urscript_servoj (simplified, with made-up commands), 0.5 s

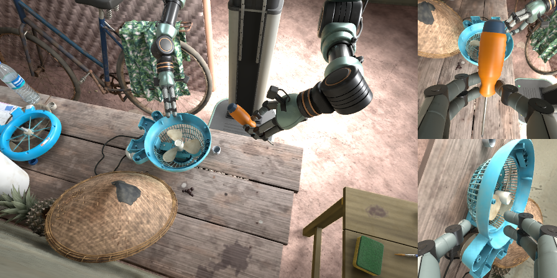R joints -30 6 97 56 -22 -71, 390 -200 816, 75 30 -59, 47 38 79, 45, tips 0 -32 145, 12 30 146, -12 30 146. L joints 12 5 92 51 -100 11, 480 102 975, 0 -71 -71, -100 0 0, 15, tips 0 17 145, 12 -15 146, -12 -16 146. Torso joints 848. Camera 856 131 1497, -49 -21 -85, -28 96 -7
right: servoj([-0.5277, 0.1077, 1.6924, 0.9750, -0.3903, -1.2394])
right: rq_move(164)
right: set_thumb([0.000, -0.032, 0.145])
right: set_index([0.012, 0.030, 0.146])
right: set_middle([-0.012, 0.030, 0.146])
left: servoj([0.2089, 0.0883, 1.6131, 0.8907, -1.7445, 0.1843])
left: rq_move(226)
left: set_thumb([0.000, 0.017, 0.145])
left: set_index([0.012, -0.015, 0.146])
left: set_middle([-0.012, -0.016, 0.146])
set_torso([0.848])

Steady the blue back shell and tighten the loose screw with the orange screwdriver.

right: servoj([-0.5264, 0.2367, 1.8814, 1.0367, -0.6382, -1.3765])
right: rq_move(163)
right: set_thumb([0.000, -0.032, 0.146])
right: set_index([0.012, 0.031, 0.146])
left: servoj([0.2111, 0.0887, 1.6097, 0.8914, -1.7443, 0.1838])
left: rq_move(255)
left: set_thumb([0.000, -0.009, 0.132])
left: set_index([0.012, 0.008, 0.136])
left: set_middle([-0.012, 0.004, 0.137])
